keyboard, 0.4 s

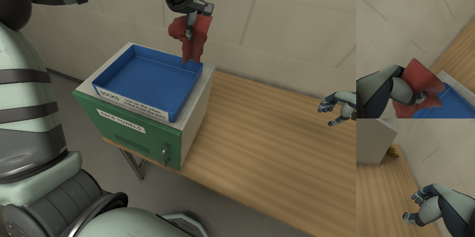R 439 399 293, 0 100 -1, 0 1 100, 36, tips 13 15 104, 18 63 106, 3 63 105, -11 64 102. L 43 262 497, 4 100 8, -43 9 -90, 25, tips 13 -21 104, 18 -59 105, 3 -59 105, -11 -54 103. Base. Head 26 54. Camera 763, 0 82 58, 100 0 0

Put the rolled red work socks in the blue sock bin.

L> a1 x1 B -25 75 1.3
